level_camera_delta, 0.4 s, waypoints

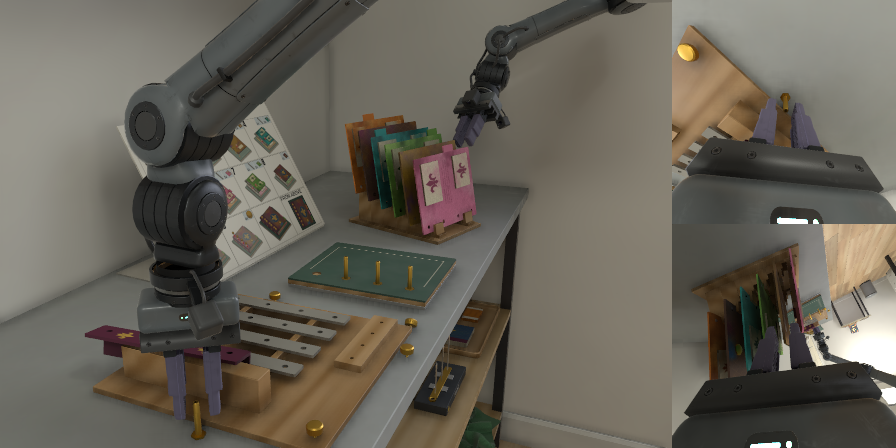R 291 223 1375, -42 63 -65, 71 -21 -67, 19. L -147 362 551, 0 100 0, -98 0 -22, 24. Base. Camera 1220, 0 29 96, 100 1 0

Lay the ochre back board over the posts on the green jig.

R500500500500500500500 L499503500500500500476 B500500500
